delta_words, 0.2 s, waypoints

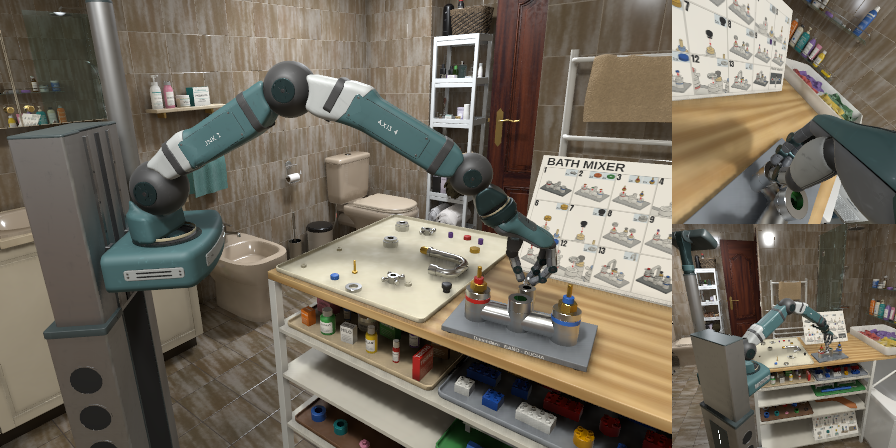R 354 380 792, 4 99 11, 94 0 -33, 4, tips 15 36 124, 24 53 125, 7 58 125. Base. Camera 1359, -1 31 95, 100 4 0

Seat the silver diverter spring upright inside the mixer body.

R right 1 down 9 away 1 tipaway 0 close 4t500508498i499497499m500494497 B500500500
